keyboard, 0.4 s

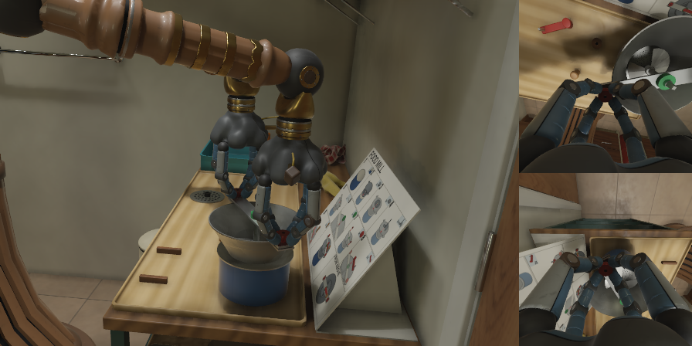R 66 347 730, -1 100 0, -67 0 74, 22, tips 0 -20 178, 21 -1 178, 1 21 178, -21 1 178. L -28 347 942, 1 100 1, 83 0 -56, 23, tips 0 21 178, 22 0 179, 0 -21 178, -20 1 178. Base. Camera 1337, 2 31 95, 100 -6 0

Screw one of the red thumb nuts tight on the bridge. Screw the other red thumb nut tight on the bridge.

R> f1 e40 x14 middle -1 0 0 ring -1 -1 1 L> d1 e40 x15
